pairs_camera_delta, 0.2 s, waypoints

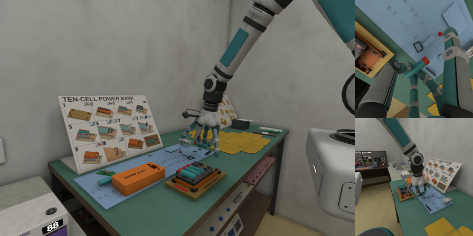R 112 110 743, -14 96 26, 74 -8 67, 16, tips 0 -17 147, 95 -31 143, 8 12 146, -9 13 146, -89 -29 145. Base. Camera 305, 3 -99 -16

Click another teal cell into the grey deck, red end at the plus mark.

position x=-8 y=+8 z=-55 rotation rx=-1.0 ry=-1.0 rz=+3.4 grip=-15 thumb thumb_x=+0 thumb_y=+9 thumb_z=-4 index index_x=+0 index_y=+0 index_z=+0 middle middle_x=-2 middle_y=-7 middle_z=-4 ring ring_x=+3 ring_y=-6 ring_z=-3 little little_x=+0 little_y=+0 little_z=+0
